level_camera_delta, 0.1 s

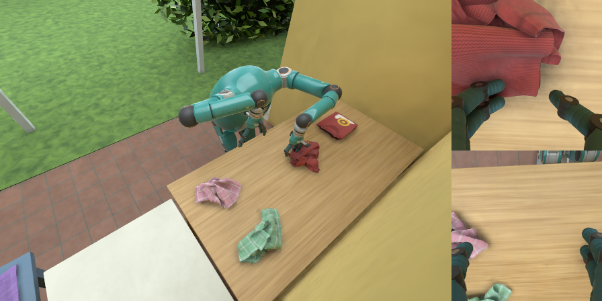R 147 760 727, 0 100 0, 80 0 60, 126, tips 0 -75 146, 12 74 147, -12 74 147. L 396 924 779, 0 100 0, -81 0 -58, 53, tips 0 36 146, 12 -34 147, -12 -34 147. Base. Camera 1763, 2 76 65, 100 -2 0

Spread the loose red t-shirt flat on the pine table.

R500500500 L500506500500500500499t500500500i500500500m500500500
